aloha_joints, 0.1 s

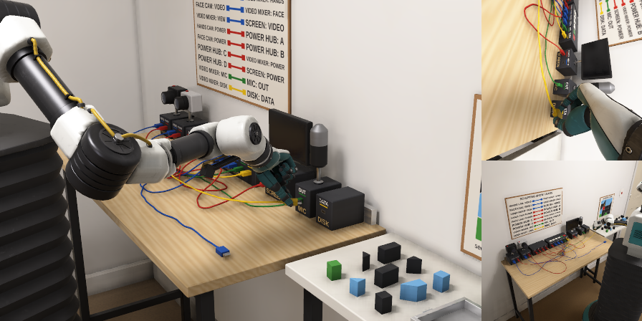R joints -13 55 105 40 -39 -31, 451 -488 94, 33 -44 -83, 79 61 -1, 4, tips 16 33 124, 16 60 125, 7 45 63, -11 43 56, -22 41 51. Torso joints 415. Base. Camera -585 -1251 600, 72 62 -31, 65 -76 -3
[-0.219, 0.956, 1.828, 0.694, -0.684, -0.538, 0.04, 0.016, 0.033, 0.124, 0.016, 0.060, 0.125, 0.007, 0.045, 0.063, -0.011, 0.043, 0.056, -0.022, 0.041, 0.051, 0.415, 0.000, 0.000, 0.000]

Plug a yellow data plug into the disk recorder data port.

[-0.100, 0.958, 1.700, 1.083, -0.708, -1.024, 0.00, 0.018, 0.047, 0.120, 0.018, 0.047, 0.121, 0.007, 0.045, 0.063, -0.010, 0.043, 0.056, -0.021, 0.041, 0.051, 0.415, 0.000, 0.000, 0.000]
